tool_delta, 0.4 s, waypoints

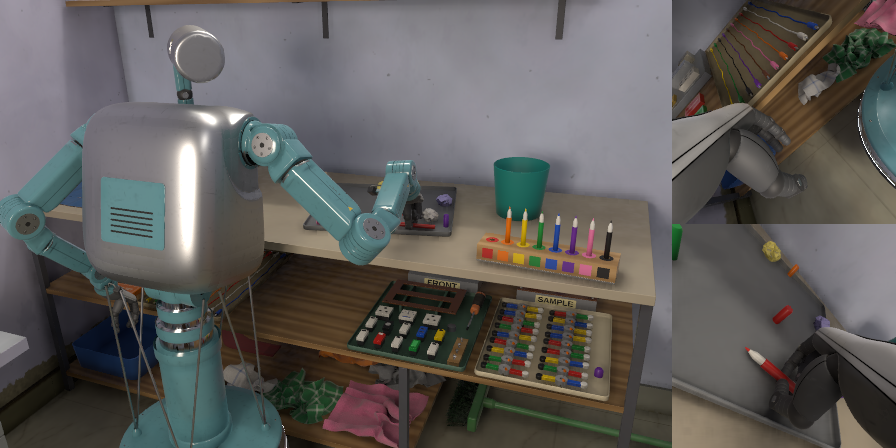R 190 695 1640, 6 100 -3, 42 0 91, 0, tips 17 36 105, 19 56 108, 7 44 67. L -676 978 1634, -10 97 -24, -39 -26 -89, 46, tips 15 -16 124, 21 -77 125, 4 -77 125. Base. Camera 1456, -1 38 93, 100 4 0

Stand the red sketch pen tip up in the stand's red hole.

R476492467501501513501t502512494i503488492m500501497 L500500500500500500499t500500500i500499500m500499500 B500499500
